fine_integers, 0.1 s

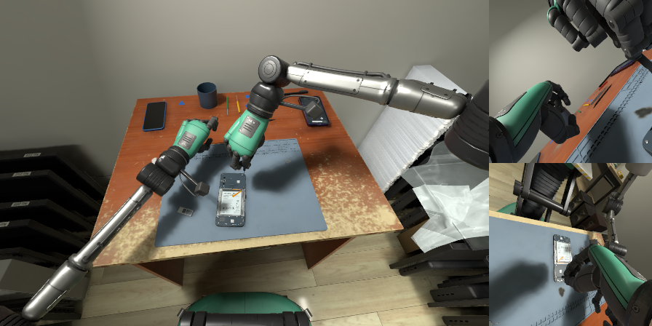R 463 -5 843, 13 5 -99, -83 56 -8, 0, tips 12 38 124, 21 48 122, 4 55 123, -9 33 67, -19 34 62. L 583 95 825, 73 -26 -63, -52 38 -76, 10, tips 17 -29 107, 18 -65 108, 6 -43 74, -10 -40 66, -21 -40 60. Base. Head 0 44. Camera 148 0 1258, 60 0 -80, 0 -100 0
46284,-519,84279,-14128,26502,-182,0,1214,3824,12446,2060,4795,12241,412,5453,12296,-878,3257,6724,-1930,3408,6237,58341,9540,82476,-12077,21023,-8736,1043,1731,-2887,10656,1775,-6536,10808,590,-4325,7390,-966,-3991,6583,-2093,-3953,5954,0,0,0,25,7664

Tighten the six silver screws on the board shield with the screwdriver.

46208,-524,84242,-13666,26749,-217,45,1097,4606,12174,2026,4665,12203,466,4898,12027,-901,3256,6685,-1834,3420,6263,58339,9541,82480,-12076,21023,-8734,1032,1735,-2837,10682,1783,-6472,10797,584,-4333,7409,-972,-4027,6509,-2071,-3952,5967,1,6,3,38,7662
